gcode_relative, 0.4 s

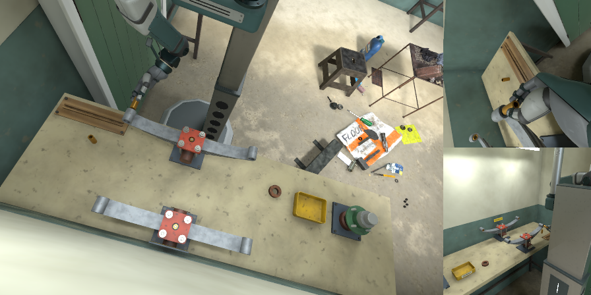R 196 350 165, 2 100 -1, 52 -2 -85, 12, tips 15 33 124, 23 59 125, 7 59 125. Base. Camera -61 741 866, -9 -41 -91, -95 -24 21

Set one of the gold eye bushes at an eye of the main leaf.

G91 G1 X0.5 Y13.0 Z0.3 A-0.1 B0.2 C0.6 S0.0
